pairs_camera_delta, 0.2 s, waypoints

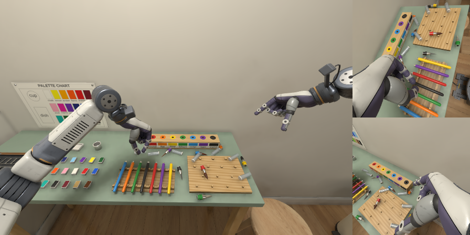R 336 7 535, -56 80 22, -30 -45 84, 72, tips 15 -12 123, 15 106 124, 6 44 74, -10 40 66, -21 39 60. L -128 120 544, -4 97 24, -70 15 -70, 0, tips 16 -35 122, 17 -54 122, 6 -43 73, -10 -40 65, -22 -39 59. Base. Camera 558, 0 -84 -55

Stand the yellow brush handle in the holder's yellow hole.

R: grip=-1 thumb thumb_x=+0 thumb_y=+0 thumb_z=+0 index index_x=+0 index_y=+0 index_z=+0 middle middle_x=+0 middle_y=+0 middle_z=+1 ring ring_x=+0 ring_y=+0 ring_z=+0 little little_x=+0 little_y=+0 little_z=+0 | L: position x=+28 y=+18 z=+5 rotation rx=-3.8 ry=+7.9 rz=+3.5 thumb thumb_x=+0 thumb_y=-2 thumb_z=+0 index index_x=+0 index_y=-2 index_z=+1 ring ring_x=+0 ring_y=+0 ring_z=+0 little little_x=+0 little_y=+0 little_z=+0 | base forward=+0 left=+0 turn_left=+0.0
